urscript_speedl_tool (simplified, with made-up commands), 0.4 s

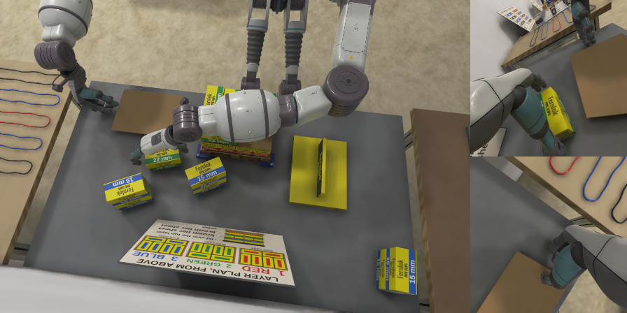R -456 980 602, 74 67 -9, -66 74 8, 34, tips 21 31 153, 30 85 155, 6 85 155. L -245 975 405, 0 100 0, 98 0 19, 119, tips 21 23 146, 30 -139 148, 6 -139 149. Camera 1037, 1 93 38, 100 -1 0

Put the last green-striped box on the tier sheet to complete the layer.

right: speedl(in_tool([0.000, 0.000, 0.000, 0.00, 0.00, 0.00]), a=5)
right: rq_move(182)
right: set_thumb([0.000, 0.000, 0.000])
right: set_index([0.000, 0.000, 0.000])
right: set_middle([0.000, 0.000, 0.000])
left: speedl(in_tool([0.000, 0.000, 0.035, 0.00, 0.00, 0.00]), a=5)
left: rq_move(0)
left: set_thumb([0.000, 0.000, 0.000])
left: set_index([0.000, 0.000, 0.000])
left: set_middle([0.000, 0.000, 0.000])
